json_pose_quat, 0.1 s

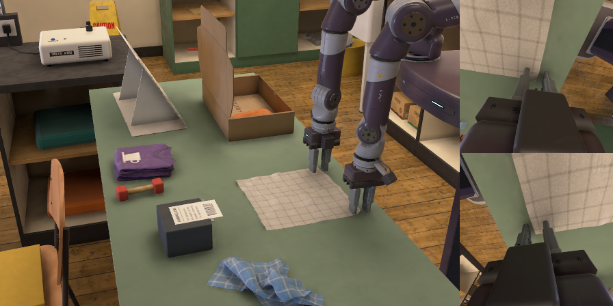R 365 -137 13, 3 0 -100, 100 8 3, 28. L 346 94 13, 3 0 -100, -100 -1 -3, 28. Base. Camera 970 1190 815, -22 -86 -47, -97 25 -1
{"right": {"position": [0.365, -0.137, 0.013], "rotation": [0.013, 0.680, 0.733, 0.012], "gripper": 0.028}, "left": {"position": [0.346, 0.094, 0.013], "rotation": [0.012, -0.711, 0.703, -0.012], "gripper": 0.028}, "base": [0.000, 0.000, 0.000]}

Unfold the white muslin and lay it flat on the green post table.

{"right": {"position": [0.370, -0.137, 0.012], "rotation": [0.013, 0.680, 0.733, 0.014], "gripper": 0.025}, "left": {"position": [0.351, 0.094, 0.011], "rotation": [0.016, -0.711, 0.703, -0.013], "gripper": 0.025}}
